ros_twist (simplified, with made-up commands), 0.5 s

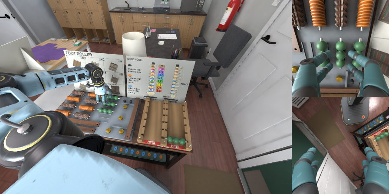R 316 -300 315, 0 0 -100, 16 99 0, 112, tips 19 -66 131, 19 66 131, -19 66 131, -19 -66 131. L 343 508 73, 0 0 -100, 91 40 0, 36, tips 18 26 131, 19 -27 131, -19 -27 131, -19 26 131. Base. Head 33 49. Camera 117 44 603, 55 36 -75, 55 -84 0

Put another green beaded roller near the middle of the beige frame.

right_twist: {linear: {x: 0.000, y: 0.000, z: 0.000}, angular: {x: 0.00, y: 0.00, z: 0.00}}
right_gripper: {position: 0.112}
right_thumb: {thumb_x: 0.000, thumb_y: 0.000, thumb_z: 0.000}
right_index: {index_x: 0.000, index_y: 0.000, index_z: 0.000}
right_middle: {middle_x: 0.000, middle_y: 0.000, middle_z: 0.000}
right_ring: {ring_x: 0.000, ring_y: 0.000, ring_z: 0.000}
left_twist: {linear: {x: -0.001, y: -0.003, z: -0.004}, angular: {x: 0.00, y: 0.00, z: 0.00}}
left_gripper: {position: 0.036}
left_thumb: {thumb_x: 0.000, thumb_y: 0.000, thumb_z: 0.000}
left_index: {index_x: 0.000, index_y: 0.000, index_z: 0.000}
left_middle: {middle_x: 0.000, middle_y: 0.000, middle_z: 0.000}
left_ring: {ring_x: 0.000, ring_y: 0.000, ring_z: 0.000}
cmd_vel: {linear: {x: 0.000, y: 0.000}, angular: {z: 0.000}}
head: {pan: 0.00, tilt: 0.00}
